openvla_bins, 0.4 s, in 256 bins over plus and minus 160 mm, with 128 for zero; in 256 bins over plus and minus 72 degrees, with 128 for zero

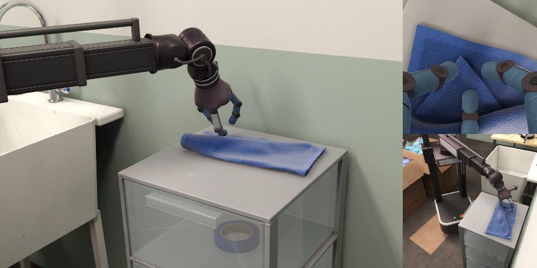R 55 -25 1266, 27 65 71, 80 26 -55, 29, tips 0 -23 147, 19 11 147, -20 11 146. Camera 1354, -4 -94 -35

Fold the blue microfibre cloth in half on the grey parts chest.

128 136 132 118 126 133 53 128 128 128 128 128 128 128 128 128
